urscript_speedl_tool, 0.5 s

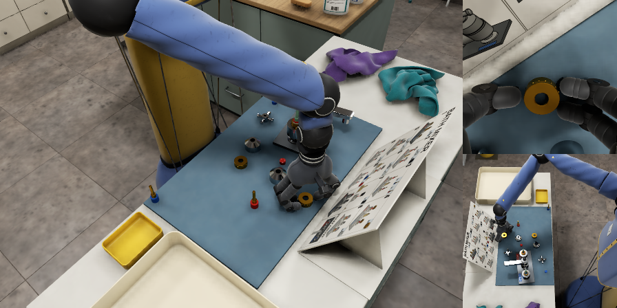R 139 871 602, 0 100 0, -97 0 -24, 40, tips 0 -32 159, 15 31 160, -15 31 160. Camera 885, -5 74 67, 100 7 0

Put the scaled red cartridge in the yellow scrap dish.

speedl(in_tool([-0.060, -0.014, -0.101, 0.01, 0.00, 0.29]), a=5)
rq_move(212)
set_thumb([0.000, 0.012, 0.000])
set_index([0.000, -0.016, 0.000])
set_middle([0.000, -0.015, 0.000])
